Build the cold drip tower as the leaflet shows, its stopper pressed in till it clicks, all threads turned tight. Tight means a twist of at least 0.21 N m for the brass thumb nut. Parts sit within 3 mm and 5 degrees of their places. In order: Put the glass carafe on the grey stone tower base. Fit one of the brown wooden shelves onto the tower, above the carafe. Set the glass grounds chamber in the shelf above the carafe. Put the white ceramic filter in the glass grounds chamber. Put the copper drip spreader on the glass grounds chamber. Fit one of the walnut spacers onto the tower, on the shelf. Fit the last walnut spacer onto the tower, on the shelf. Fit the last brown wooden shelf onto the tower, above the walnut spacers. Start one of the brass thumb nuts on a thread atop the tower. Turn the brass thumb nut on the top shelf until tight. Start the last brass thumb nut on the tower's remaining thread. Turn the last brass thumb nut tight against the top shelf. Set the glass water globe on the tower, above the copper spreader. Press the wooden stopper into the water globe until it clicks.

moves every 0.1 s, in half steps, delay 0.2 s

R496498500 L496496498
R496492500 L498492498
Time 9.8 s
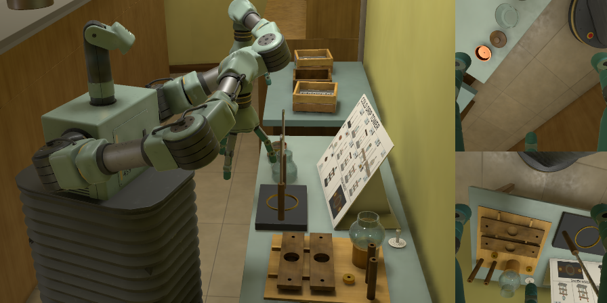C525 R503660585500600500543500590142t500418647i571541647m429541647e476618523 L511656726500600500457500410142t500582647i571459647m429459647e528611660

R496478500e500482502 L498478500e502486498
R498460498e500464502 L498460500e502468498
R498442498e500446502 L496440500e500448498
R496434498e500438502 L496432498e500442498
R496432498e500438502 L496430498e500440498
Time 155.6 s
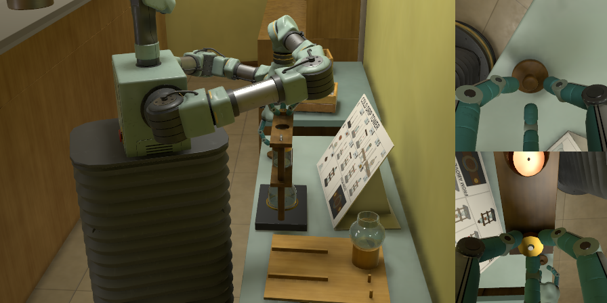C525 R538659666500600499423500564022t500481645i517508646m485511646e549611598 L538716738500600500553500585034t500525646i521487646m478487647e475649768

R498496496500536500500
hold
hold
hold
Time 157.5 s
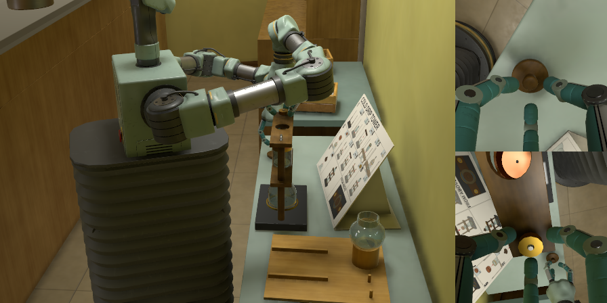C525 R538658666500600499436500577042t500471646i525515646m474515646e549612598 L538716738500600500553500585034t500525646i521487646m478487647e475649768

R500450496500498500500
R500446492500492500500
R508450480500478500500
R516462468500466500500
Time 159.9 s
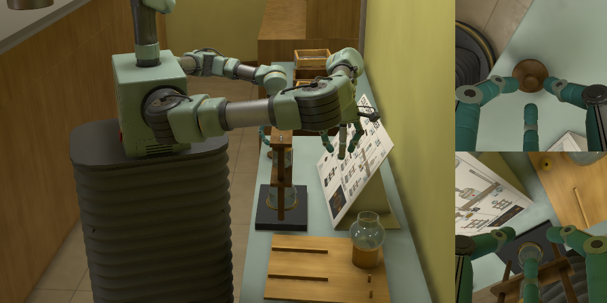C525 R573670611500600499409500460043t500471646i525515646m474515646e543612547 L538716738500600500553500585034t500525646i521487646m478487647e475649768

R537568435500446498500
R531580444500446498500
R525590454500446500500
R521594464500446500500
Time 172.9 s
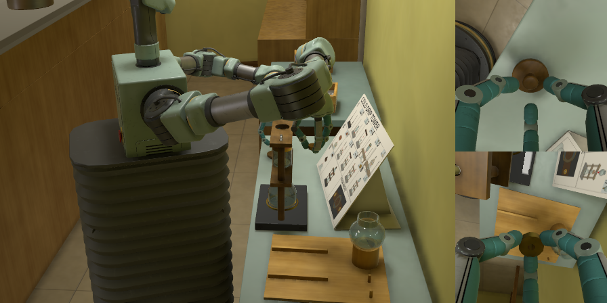C525 R549655602501600500593499464023t500480646i517510646m483509646e530596534 L538716738500600500553500585034t500525646i521487646m478487647e475649768

R433458561500448502500
R431468563500448500500
R437480557500448500500
R445496549500448500500
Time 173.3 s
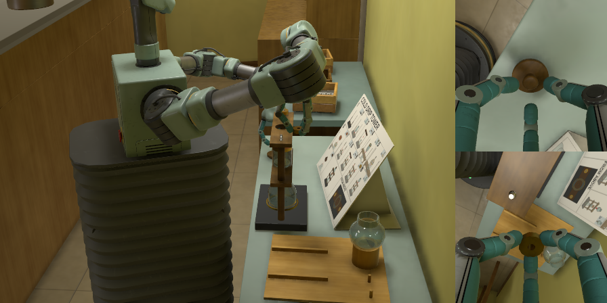C525 R541649610501600500599500488023t500480646i517510646m483509646e531591539 L538716738500600500553500585034t500525646i521487646m478487647e475649768

R459510535500452500500
R474522522500460500500t500510496i485491492m513496494
R484522510502470502500t500508497i487492494m511497496
R492516504
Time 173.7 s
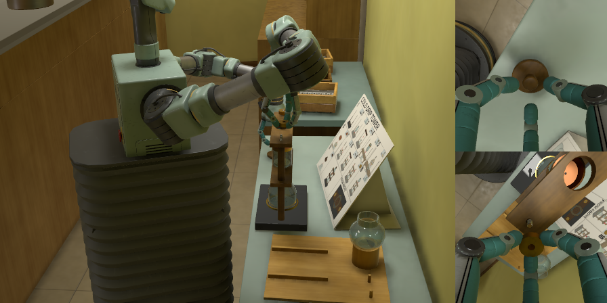C525 R533649618501600500599499515023t500480646i517510646m483509646e534588547 L538716738500600500553500585034t500525646i521487646m478487647e475649768

hold
Ri487492493
hold
hold
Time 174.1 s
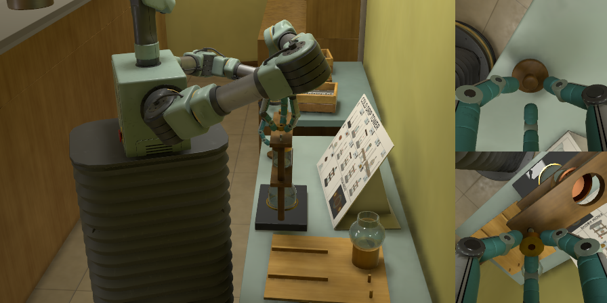C525 R532651619500600501597500525023t500480646i517511647m483510646e535589548 L538716738500600500553500585034t500525646i521487646m478487647e475649768

R498506498
R498516496
R498522496
R498522496
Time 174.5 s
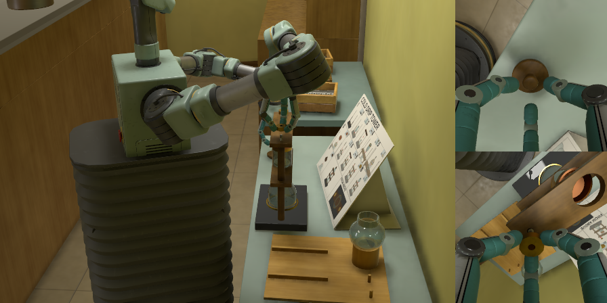C525 R532652619500600501597500525023t500480646i517511647m483510646e535590548 L538716738500600500553500585034t500525646i521487646m478487647e475649768

R498516498
hold
hold
hold
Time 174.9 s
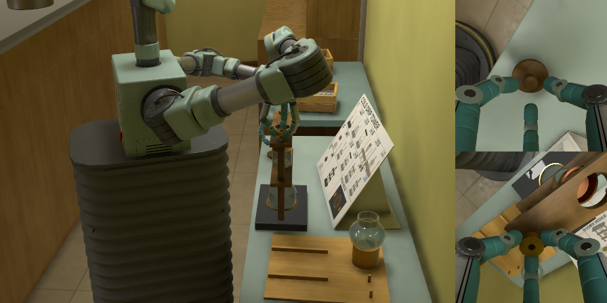C525 R532656619500600501597500525023t500480646i517511647m483510646e537592548 L538716738500600500553500585034t500525646i521487646m478487647e475649768

hold
R498506498
R498512498500508498500
R498512498500544498500i486493493
R498508498500586500500
R498502498500618500500
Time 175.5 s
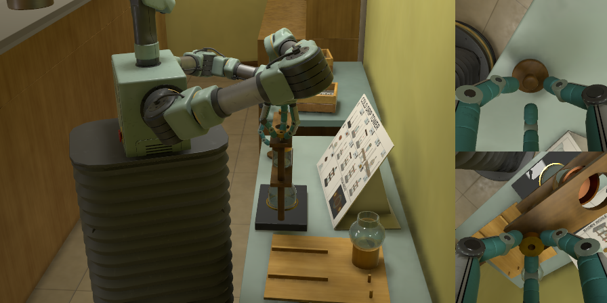C525 R532657619500600501597500524023t500480646i517511647m483510646e537592548 L538716738500600500553500585034t500525646i521487646m478487647e475649768

R498500498500636500500
R498500498500644500500e504506504
R498500498500646500500
R498500498500646500500t500509496i484492492m512495494
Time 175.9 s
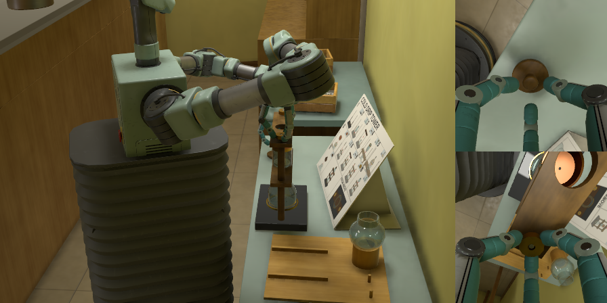C525 R532658619501600500596500473023t500480646i517510647m484510646e538594549 L538716738500600500553500585034t500525646i521487646m478487647e475649768

R498500498500646500500t500510495i483491490m514494493
R498500498500648500500t500512495i481491490m515493493
R498500498500648500500
R498498498500648500500t500507497i486494494m510496496
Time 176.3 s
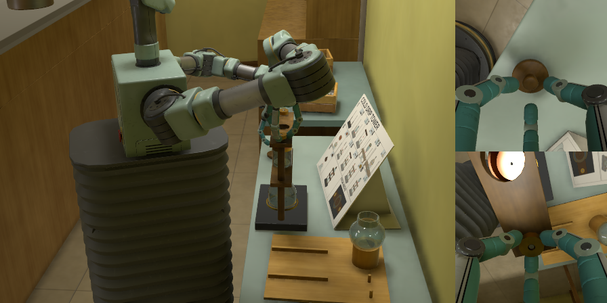C525 R532658619501600500550500414023t500480646i517510646m484510646e538595549 L538716738500600500553500585034t500525646i521487646m478487647e475649768

R498498498500648500500t500509496i485492492m512496494
R498498498500646500500t500510496i483491491m514495493
R498500498500646500500t500508497i486493493m511497495
R498498498500646500500
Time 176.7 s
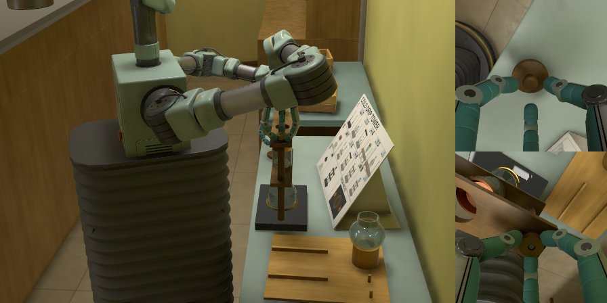C525 R532658619500600499474500403023t500480646i517511646m483510646e539597550 L538716738500600500553500585034t500525646i521487646m478487647e475649768

R498500498500648500500
R498498498500648500500m511496495
R498500498500648500500e506514502
R498500498500646500500
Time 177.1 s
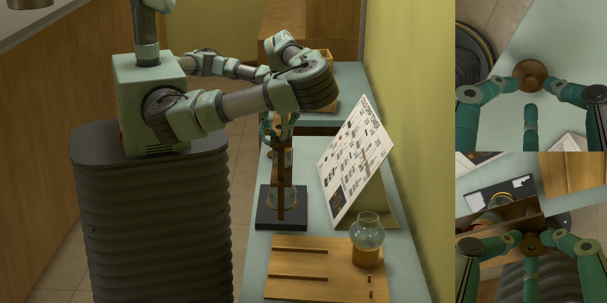C525 R532658619500600499414500449023t500480646i517511646m483510646e541600550 L538716738500600500553500585034t500525646i521487646m478487647e475649768

R498498498500646500500m511496496
R498498498500646500500
R498498498500648500500t500509496i484492492m512495495
R498500498500648500500t500508497i486493493m511496495
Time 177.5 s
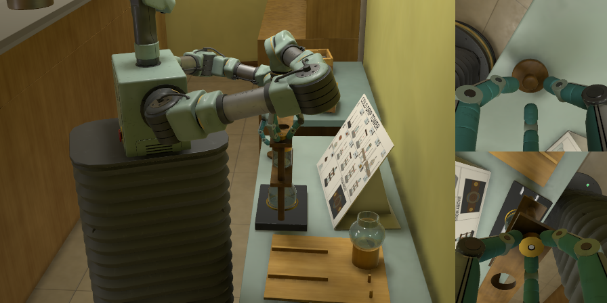C525 R532658619500600500403500525023t500480646i517511646m483510646e541602550 L538716738500600500553500585034t500525646i521487646m478487647e475649768

R498500498500648500500
R498500498500648500500
R498498498500640500500i485493493
R498498498500604500500t500510496i483492492m513495494
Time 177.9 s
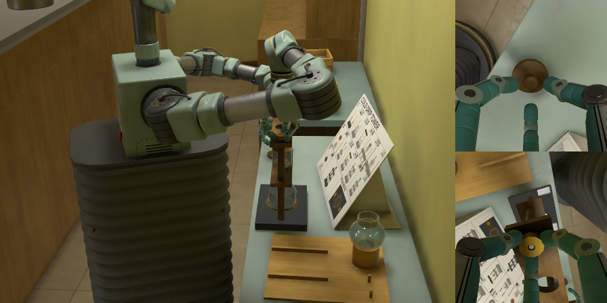C525 R532658619499600500449500586023t500480646i517511646m483510646e543606550 L538716738500600500553500585034t500525646i521487646m478487647e475649768

Rt500508496i485493492m511496495
Rt500508497i486493493
hold
hold
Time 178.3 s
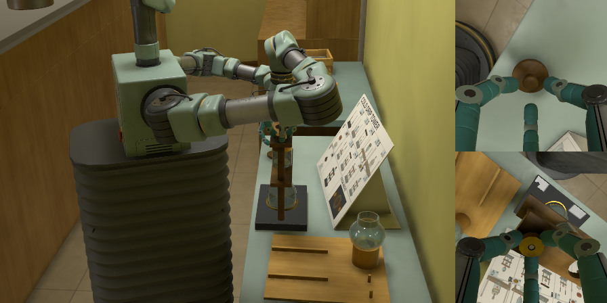C525 R532658619500600500507500600023t500480646i517511647m483510646e544609550 L538716738500600500553500585034t500525646i521487646m478487647e475649768

hold
R498500498t500506498i489495495m508497497
Rt500502499i496498498m503499499
Rt500499500i501500500m499500500
Rt500498500i502501500m498501500
Rt500497500i503502500m497502500
Rt500496500i503502500m496502500
Rt500495500i504502500m496503500
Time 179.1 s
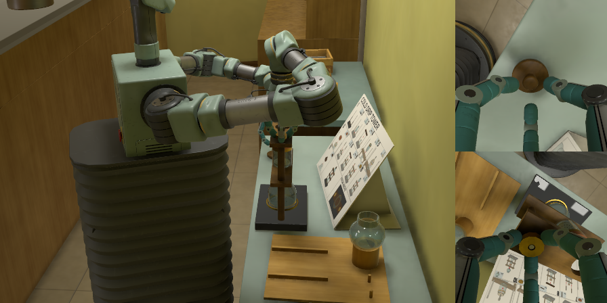C525 R532658619500600500511500599027t500478646i518511647m482510646e544609550 L538716738500600500553500585034t500525646i521487646m478487647e475649768

Rt500497500m497502500
Rm498501500
hold
R498496498500494500500
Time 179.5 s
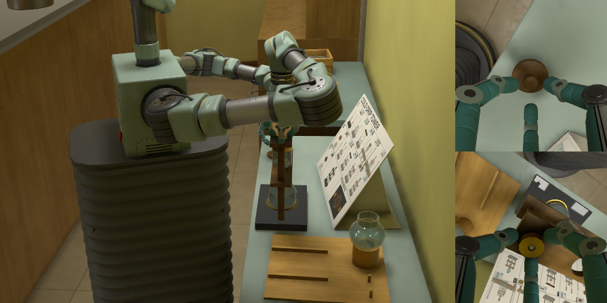C525 R532658619500600500511500599036t500474646i522514647m478513646e544609550 L538716738500600500553500585034t500525646i521487646m478487647e475649768

R498496498500456500500
R498498498500412500500
R498498498500378500500
R498498500500360500500
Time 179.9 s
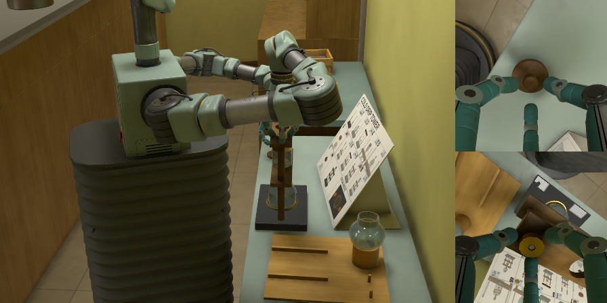C525 R532658619499600500501500600037t500473646i523514647m477513646e544609550 L538716738500600500553500585034t500525646i521487646m478487647e475649768

R498496500500354500500
R498498500500350500500
R498498498502350500500
R498498498502348500500
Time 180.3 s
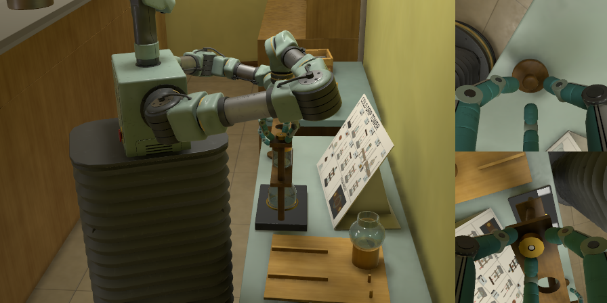C525 R532658619499600500434500575037t500473646i523514647m477513646e543606550 L538716738500600500553500585034t500525646i521487646m478487647e475649768

R498498498500348500500
R498498498500348500500
R496498498500350500500
R496496498500350500500
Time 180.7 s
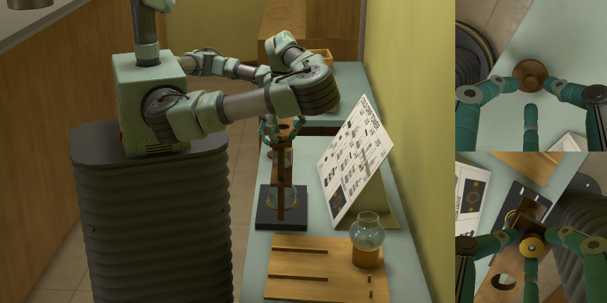C525 R532658619499600500400499505037t500473646i523514647m477513646e542603550 L538716738500600500553500585034t500525646i521487646m478487647e475649768

R498496498500350500500
R498498498500348500500
R498498498500348500500
R498498498502350500500e490480498
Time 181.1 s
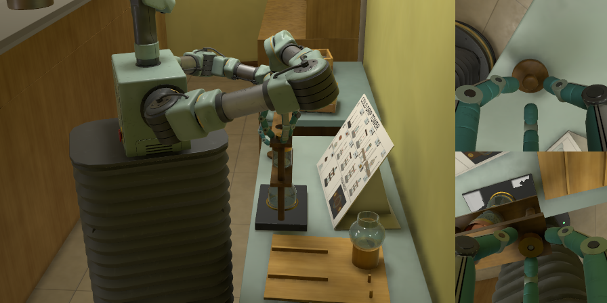C525 R532658619500600499434499425037t500473646i523514647m477513646e540599550 L538716738500600500553500585034t500525646i521487646m478487647e475649768

R498498498502350500500
R498496498502350500500
R498498498500348500500
R498496498500348500500
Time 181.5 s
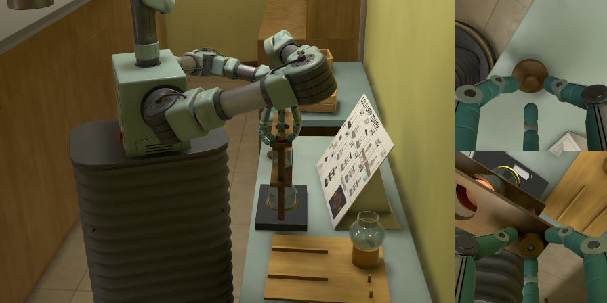C525 R532658619500600499499499400037t500473646i523514647m477513646e539597550 L538716738500600500553500585034t500525646i521487646m478487647e475649768

R498498498500348500500
R498498498500350500500
R498498498500350500500
R498498498500350500500
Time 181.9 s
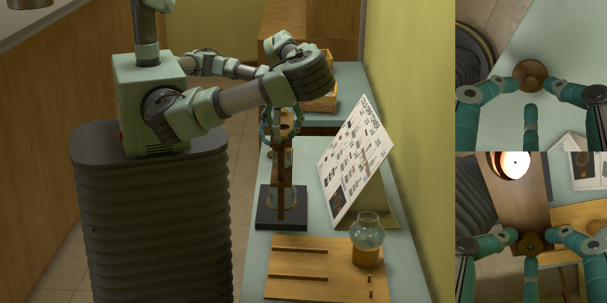C525 R532658619501600500571499430037t500473646i523514647m477513646e538594549 L538716738500600500553500585034t500525646i521487646m478487647e475649768

R498498498500350500500
R498498498500350500500
R498498498500348500500
R498498498500356500500
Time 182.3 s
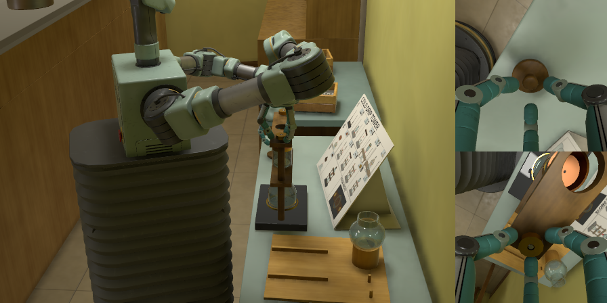C525 R532658619501600500600499502037t500473646i523514647m477513646e538593549 L538716738500600500553500585034t500525646i521487646m478487647e475649768

R498498498500394500500
R498496498500436500500
hold
hold
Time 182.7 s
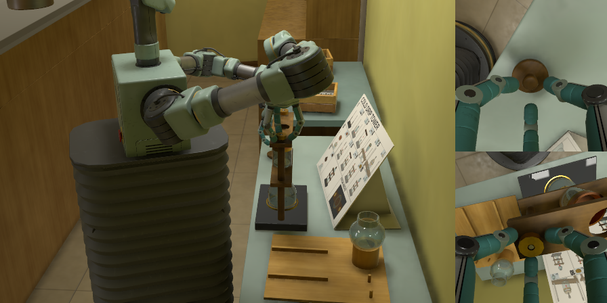C525 R532658619500600500575500566037t500473646i523514647m477513646e537592549 L538716738500600500553500585034t500525646i521487646m478487647e475649768

R498498498
hold
Rt500504500i496497500m503498500
Rt500505500m504498500
Ri496497500m504498500
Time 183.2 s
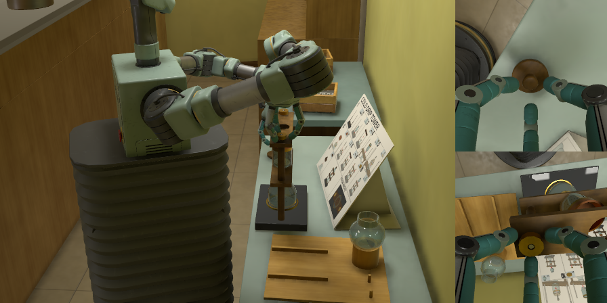C525 R532658619500600500570500572037t500474646i523514647m477513646e537592549 L538716738500600500553500585034t500525646i521487646m478487647e475649768

Rt500505500i495497500m504498500
Rt500505500i495497500m504498500
Rt500502500i495497500m504498500
Rt500502499i496497498m503498499
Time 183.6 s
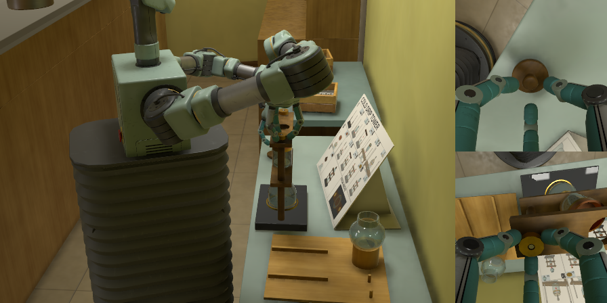C525 R532658619500600500570500572028t500479647i519511647m481511646e537592549 L538716738500600500553500585034t500525646i521487646m478487647e475649768

Rt500507496i490494494m509494495
Rt500513494i484491490m515491491
Rt500514494i483490490m516491491
R498498498500508500500t500513494
R498496498500546500500
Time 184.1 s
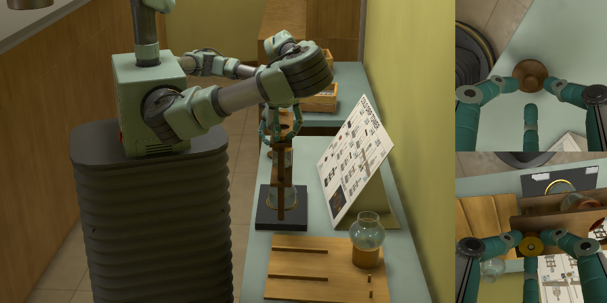C525 R532658619500600500570500572023t500480646i517510647m482510646e537592549 L538716738500600500553500585034t500525646i521487646m478487647e475649768

R498496498500588500500e500500500
R498496498502622500500m515492492
R498498498502640500500
R498498500500648500500
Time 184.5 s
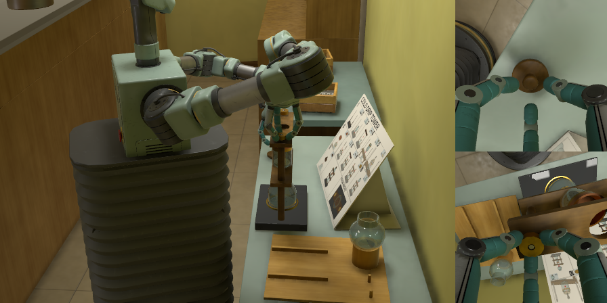C525 R532658619500600500586500551023t500481646i517510646m483510646e537592549 L538716738500600500553500585034t500525646i521487646m478487647e475649768

R498498500500650500500
R498498500500650500500
R498496498500650498500
R498496498500650498500
